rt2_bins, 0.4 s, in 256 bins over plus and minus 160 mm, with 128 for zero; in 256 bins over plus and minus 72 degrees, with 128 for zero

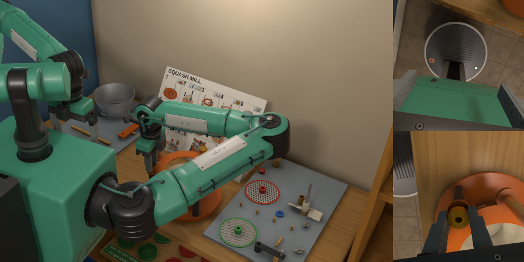R 424 -93 140, 0 1 -100, 100 4 0, 26. L 225 21 347, 1 0 -100, 0 -100 0, 110. Base. Camera -575 -683 1108, 74 33 -58, 42 -91 3

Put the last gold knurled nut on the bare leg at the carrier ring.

0 128 128 124 128 128 128 255 128 128 128 128 128 128 0 128 128 128
